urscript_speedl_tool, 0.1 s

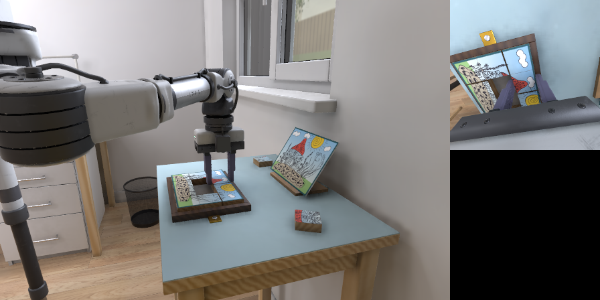R -16 244 597, 0 100 0, 97 0 26, 44. Base. Camera 1013, 0 28 96, 100 2 0

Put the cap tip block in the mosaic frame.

speedl(in_tool([0.000, 0.000, 0.000, 0.00, 0.00, 0.00]), a=5)
rq_move(121)
set_base([0.000, 0.000, 0.00])
